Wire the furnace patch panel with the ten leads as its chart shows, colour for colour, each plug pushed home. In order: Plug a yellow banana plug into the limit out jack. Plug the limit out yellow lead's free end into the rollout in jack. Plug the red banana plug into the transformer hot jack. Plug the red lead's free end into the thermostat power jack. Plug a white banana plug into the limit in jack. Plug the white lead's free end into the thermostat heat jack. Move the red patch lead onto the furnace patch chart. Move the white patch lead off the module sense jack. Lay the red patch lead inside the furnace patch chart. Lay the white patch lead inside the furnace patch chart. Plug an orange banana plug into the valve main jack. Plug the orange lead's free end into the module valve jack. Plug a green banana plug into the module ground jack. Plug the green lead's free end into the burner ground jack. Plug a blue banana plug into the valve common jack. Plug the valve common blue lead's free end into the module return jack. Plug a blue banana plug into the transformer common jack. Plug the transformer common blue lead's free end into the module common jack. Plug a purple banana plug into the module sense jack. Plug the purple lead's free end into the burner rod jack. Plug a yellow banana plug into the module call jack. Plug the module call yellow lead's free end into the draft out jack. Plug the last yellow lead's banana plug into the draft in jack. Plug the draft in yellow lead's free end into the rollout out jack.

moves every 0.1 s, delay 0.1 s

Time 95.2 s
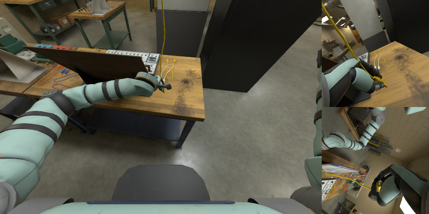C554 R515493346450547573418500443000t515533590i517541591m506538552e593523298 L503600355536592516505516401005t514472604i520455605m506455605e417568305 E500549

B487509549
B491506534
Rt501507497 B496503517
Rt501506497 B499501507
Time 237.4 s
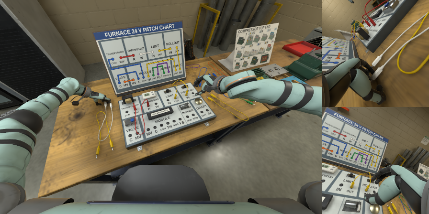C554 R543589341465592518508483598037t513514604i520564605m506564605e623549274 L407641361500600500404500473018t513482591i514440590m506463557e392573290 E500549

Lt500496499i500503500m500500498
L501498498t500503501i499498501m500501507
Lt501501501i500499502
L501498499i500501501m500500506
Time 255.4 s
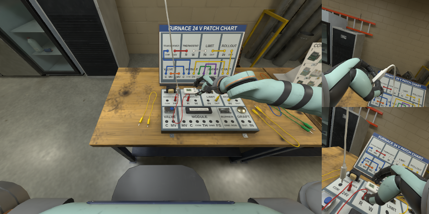C554 R543589341465592518508483598037t513514604i520564605m506564605e622549274 L487493348577547542548500412003t515473591i515452592m505462552e400505289 E500549

hold
hold
hold
hold
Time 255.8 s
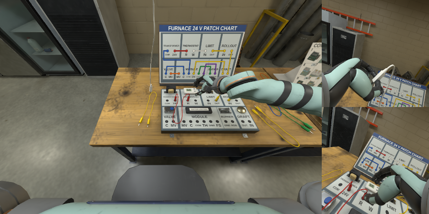C554 R543589341465592518508483598037t513514604i520564605m506564605e622549274 L487493348577547542548500412003t515473591i515452592m505462552e400505289 E500549

hold
hold
hold
hold
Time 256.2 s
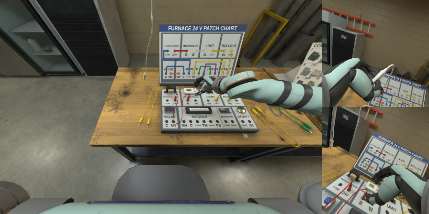C554 R543589341465592518508483598037t513514604i520564605m506564605e622549274 L487493348577547542548500412003t515473591i515452592m505462552e400505289 E500549

Lt502492497i501507496
hold
hold
hold
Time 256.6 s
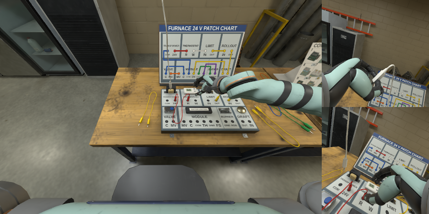C554 R543589341465592518508483598037t513514604i520564605m506564605e622549274 L487493348577547542548500412003t515473591i515453592m505462552e400505289 E500549

hold
hold
hold
hold
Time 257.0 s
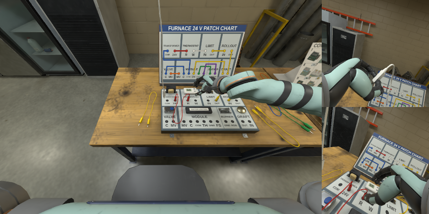C554 R543589341465592518508483598037t513514604i520564605m506564605e622549274 L487493348577547542548500412003t515473591i515453592m505462552e400505289 E500549

hold
hold
hold
hold
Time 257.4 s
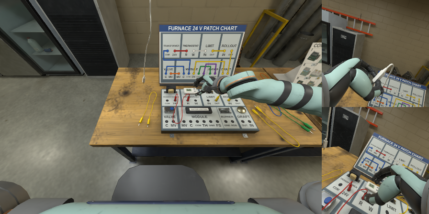C554 R543589341465592518508483598037t513514604i520564605m506564605e622549274 L487493348577547542548500412003t515473591i515453591m505462552e400505289 E500549

hold
hold
hold
hold
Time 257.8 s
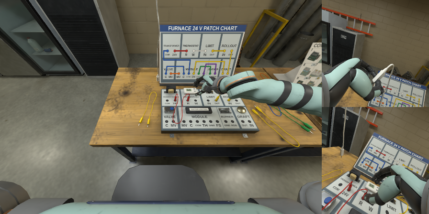C554 R543589341465592518508483598037t513514604i520564605m506564605e622549274 L487493348577547542548500412003t515473591i515453591m505462552e400505289 E500549

hold
hold
hold
hold
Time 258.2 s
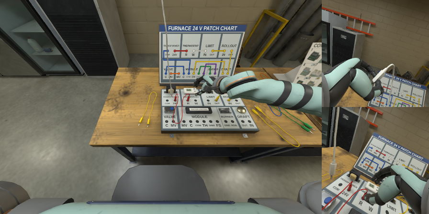C554 R543589341465592518508483598037t513514604i520564605m506564605e622549274 L487493348577547542548500412003t515473591i515453591m505462552e400505289 E500549

hold
hold
hold
hold
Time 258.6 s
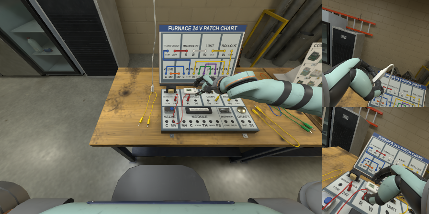C554 R543589341465592518508483598037t513514604i520564605m506564605e622549274 L487493348577547542548500412003t515473591i515453591m505462552e400505289 E500549

hold
hold
hold
hold
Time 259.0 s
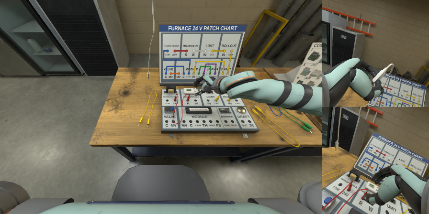C554 R543589341465592518508483598037t513514604i520564605m506564605e622549274 L487493348577547542548500412003t515473591i515453591m505462552e400505289 E500549

hold
hold
hold
hold
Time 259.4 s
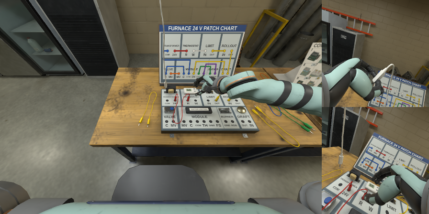C554 R543589341465592518508483598037t513514604i520564605m506564605e622549274 L487493348577547542548500412003t515473591i515453591m505462552e400505289 E500549

hold
hold
hold
hold
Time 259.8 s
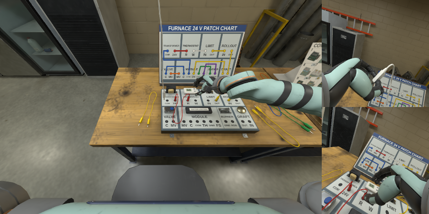C554 R543589341465592518508483598037t513514604i520564605m506564605e622549274 L487493348577547542548500412003t515473591i515453591m505462552e400505289 E500549

hold
hold
hold
Lt500492496
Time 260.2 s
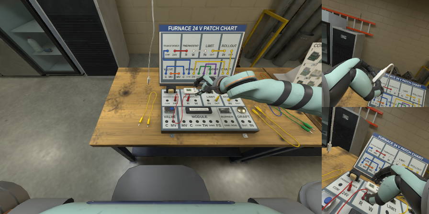C554 R543589341465592518508483598037t513514604i520564605m506564605e622549274 L487493348577547542548500412003t515473591i515453591m505462552e400505289 E500549

hold
hold
hold
hold
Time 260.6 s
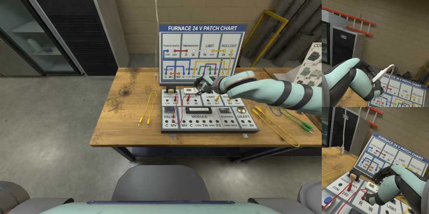C554 R543589341465592518508483598037t513514604i520564605m506564605e622549274 L487493348577547542548500412002t515473591i515453591m505462552e400505289 E500549

hold
hold
hold
hold
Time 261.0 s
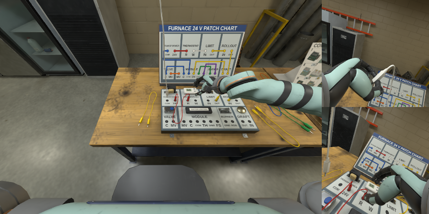C554 R543589341465592518508483598037t513514604i520564605m506564605e622549274 L487493348577547542548500412002t514473591i515453591m505462552e400505289 E500549

hold
hold
hold
Li501506498
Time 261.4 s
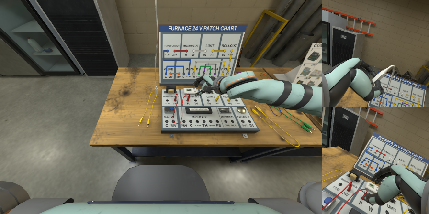C554 R543589341465592518508483598037t513514604i520564605m506564605e622549274 L487493348577547542548500412002t514473591i515453591m505462552e400505289 E500549

hold
hold
hold
hold
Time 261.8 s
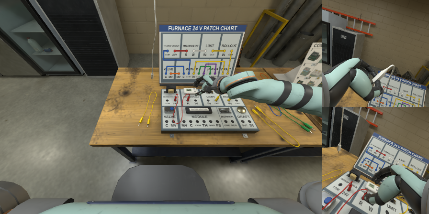C554 R543589341465592518508483598037t513514604i520564605m506564605e622549274 L487493348577547542548500412003t514473591i515452592m505462552e400505289 E500549

hold
hold
hold
hold
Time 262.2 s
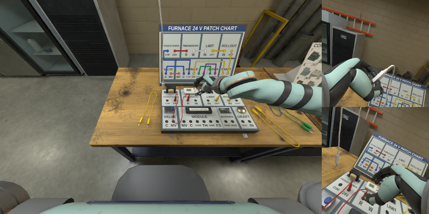C554 R543589341465592518508483598037t513514604i520564605m506564605e622549274 L487493348577547542548500412003t514473591i515452592m505462552e400505289 E500549

hold
hold
hold
hold
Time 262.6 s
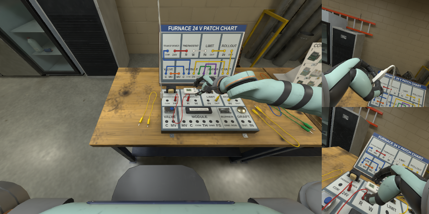C554 R543589341465592518508483598037t513514604i520564605m506564605e622549274 L487493348577547542548500412003t514473591i515452592m505462552e400505289 E500549

hold
hold
hold
hold
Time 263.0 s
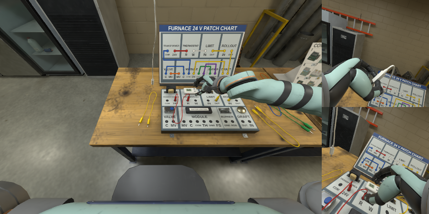C554 R543589341465592518508483598037t513514604i520564605m506564605e622549274 L487493348577547542548500412003t514473591i515452592m505462552e400505289 E500549

hold
hold
hold
hold
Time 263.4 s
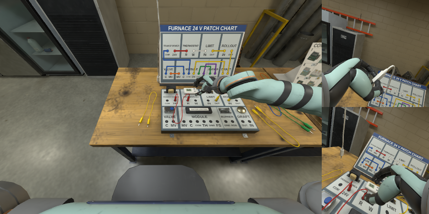C554 R543589341465592518508483598037t513514604i520564605m506564605e622549274 L487493348577547542548500412003t514473591i515452592m505462552e400505289 E500549

hold
hold
hold
hold
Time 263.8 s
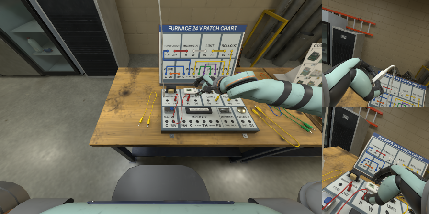C554 R543589341465592518508483598037t513514604i520564605m506564605e622549274 L487493348577547542548500412003t514473591i515452592m505462552e400505289 E500549

hold
hold
hold
hold
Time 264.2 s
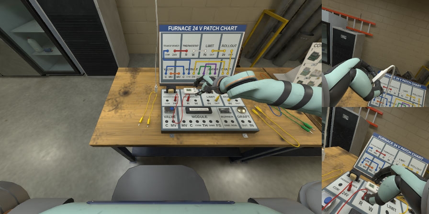C554 R543589341465592518508483598037t513514604i520564605m506564605e622549274 L487493348577547542548500412003t514473591i515452592m505462552e400505289 E500549

hold
hold
hold
hold
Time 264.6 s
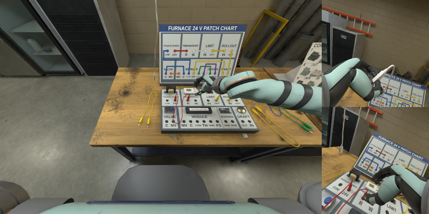C554 R543589341465592518508483598037t513514604i520564605m506564605e622549274 L487493348577547542548500412003t514473591i515452592m505462552e400505289 E500549

hold
hold
hold
hold
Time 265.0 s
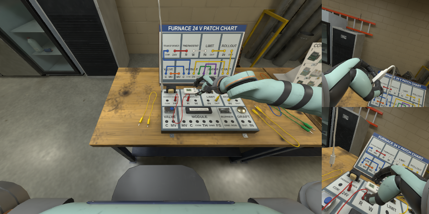C554 R543589341465592518508483598037t513514604i520564605m506564605e622549274 L487493348577547542548500412003t514473591i515452592m505462552e400505289 E500549

hold
hold
hold
hold
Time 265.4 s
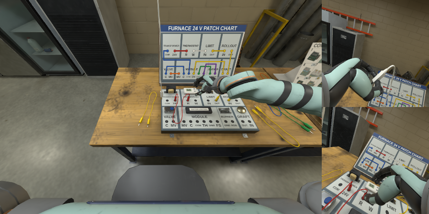C554 R543589341465592518508483598037t513514604i520564605m506564605e622549274 L487493348577547542548500412003t514473591i515452592m505462552e400505289 E500549

hold
hold
hold
hold
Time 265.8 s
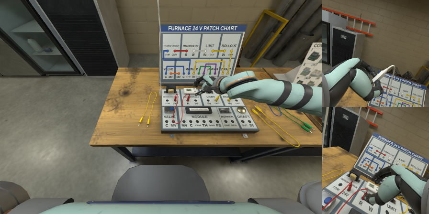C554 R543589341465592518508483598037t513514604i520564605m506564605e622549274 L487493348577547542548500412003t514473591i515452592m505462552e400505289 E500549

hold
hold
hold
hold
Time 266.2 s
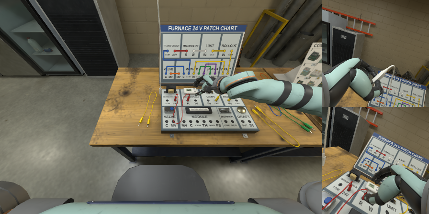C554 R543589341465592518508483598037t513514604i520564605m506564605e622549274 L487493348577547542548500412003t514473591i515452592m505462552e400505289 E500549

hold
hold
hold
hold
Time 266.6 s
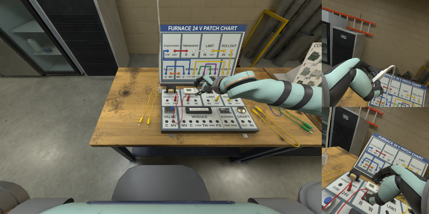C554 R543589341465592518508483598037t513514604i520564605m506564605e622549274 L487493348577547542548500412003t514473591i515452592m505462552e400505289 E500549

hold
hold
hold
hold
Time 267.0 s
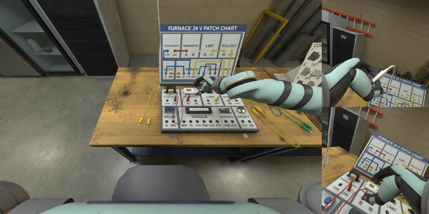C554 R543589341465592518508483598037t513514604i520564605m506564605e622549274 L487493348577547542548500412003t514473591i515452592m505462552e400505289 E500549

hold
hold
Lt502492496i501507496
hold
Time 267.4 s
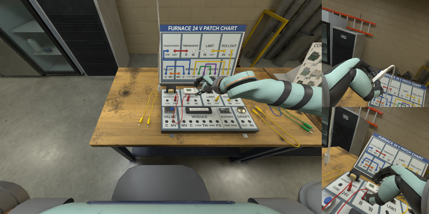C554 R543589341465592518508483598037t513514604i520564605m506564605e622549274 L487493348577547542548500412003t514473591i515452592m505462552e400505289 E500549

hold
hold
hold
hold
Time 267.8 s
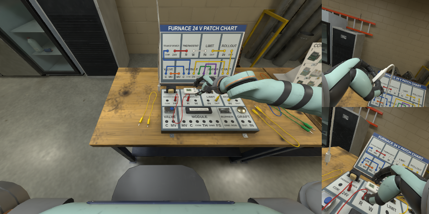C554 R543589341465592518508483598037t513514604i520564605m506564605e622549274 L487493348577547542548500412002t515473591i515453592m505462552e400505289 E500549

hold
hold
hold
hold
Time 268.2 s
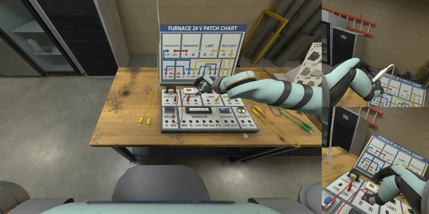C554 R543589341465592518508483598037t513514604i520564605m506564605e622549274 L487493348577547542548500412002t515473591i515453592m505462552e400505289 E500549

hold
hold
hold
hold
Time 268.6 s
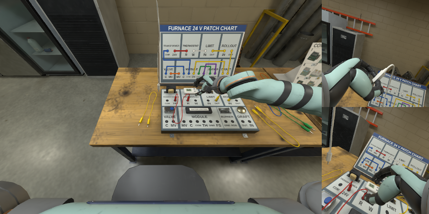C554 R543589341465592518508483598037t513514604i520564605m506564605e622549274 L487493348577547542548500412002t515473591i515453592m505462552e400505289 E500549

hold
hold
hold
hold
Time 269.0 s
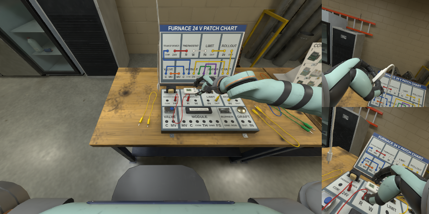C554 R543589341465592518508483598037t513514604i520564605m506564605e622549274 L487493348577547542548500412002t515473591i515453592m505462552e400505289 E500549

hold
hold
hold
hold
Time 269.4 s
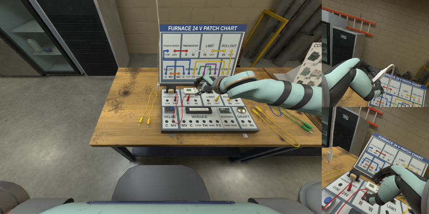C554 R543589341465592518508483598037t513514604i520564605m506564605e622549274 L487493348577547542548500412002t515473591i515453592m505462552e400505289 E500549

hold
hold
hold
hold
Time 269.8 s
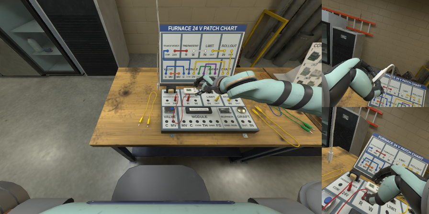C554 R543589341465592518508483598037t513514604i520564605m506564605e622549274 L487493348577547542548500412002t515473591i515453592m505462552e400505289 E500549

hold
hold
hold
hold
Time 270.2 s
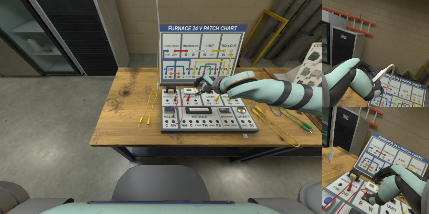C554 R543589341465592518508483598037t513514604i520564605m506564605e622549274 L487493348577547542548500412002t515473591i515453592m505462552e400505289 E500549

hold
hold
R498499499t500501500
R489499503t500503500i500499500m500499500
R477500507t500508500i500497500m500497500
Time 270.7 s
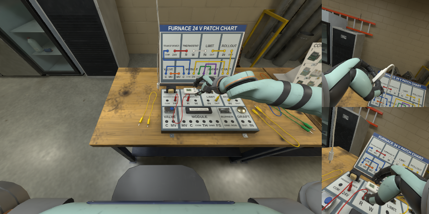C554 R542589342465592518508483598037t513515604i520564605m506564605e622550274 L487493348577547542548500412002t515473591i515453592m505462552e400505289 E500549

R464502511t500502500i500499500m500499500
R454502515t500507499i500496500m500496499
R449502517t500497500i500500501m500500501
R449502516500501500500t500499500i500498500m500498500
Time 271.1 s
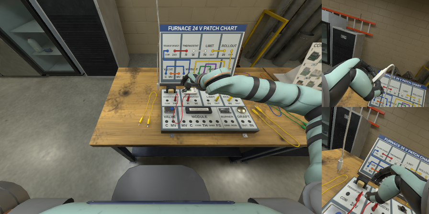C554 R526590348465592518507484598028t513520604i520561605m506561605e611556287 L487493348577547542548500412002t515473591i515453592m505462552e400505289 E500549

R454502513t500502500e457508528
R459501509t500500501m500499500e462504521
R466499505
R474499502t500498500
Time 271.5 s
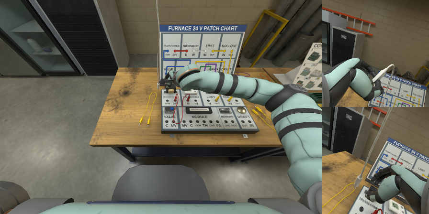C554 R506592354466592518508484598028t513520604i520560605m506560605e593560300 L487493348577547542548500412002t515473591i515453592m505462552e400505289 E500549

R482499500
R488498499
R494498499
hold
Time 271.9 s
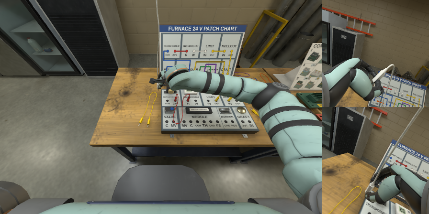C554 R499592355466592518508484598029t513519604i520560605m506561605e585561304 L487494348577547542548500412002t515473591i515453592m505462552e400505289 E500549

hold
Rt500502500i500498500m500497500
Rt500504500i500496500m500495500
Rt500504500i500496500m500495500
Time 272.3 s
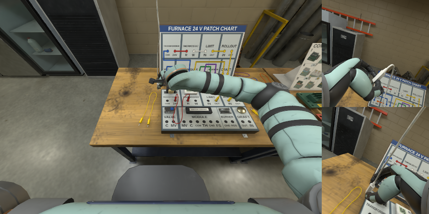C554 R499592355465592518508484598027t513519604i520559605m506559605e584561304 L487494348577547542548500412002t515473591i515453592m505462552e400505289 E500549

Rt500504500i500496500m500495500
Rt500503500i500496500m500495500
Rt500503500i500496500m500495500
Rt500503500i500496500m500495500
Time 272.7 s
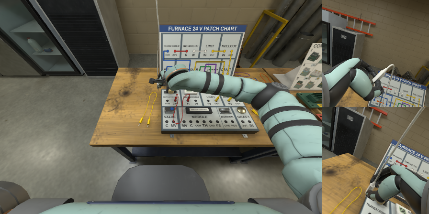C554 R499592355465592518508484598017t513524604i520554605m506553605e584561304 L487494348577547542548500412002t515473591i515453592m505462552e400505289 E500549

Rt500503500i500496500m500495500
Rt500504500i500495500m500495500
Rt500504500i500495500m500494500
Rt499499500i500495500m500494500
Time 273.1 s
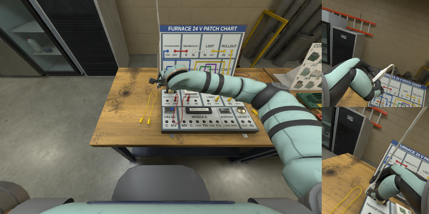C554 R499592355465592518508484598009t513526604i520549605m506547606e584561304 L487494348577547542548500412002t515473591i515453592m505462552e400505289 E500549

Rt500504499i500499499m500498499
Rt501511497i499497498m499497497
Rt502518494i498495497m499496496
Ri498493497m499494496
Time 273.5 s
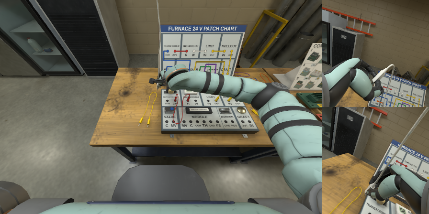C554 R499592355465592518508484598007t513528604i520548605m505545605e584561304 L487494348577547542548500412002t515473591i515453592m505462552e400505289 E500549

Ri498492497m500492496
Rt501511496i499493498m500493497
Rt500509497i499494498m500494497
hold
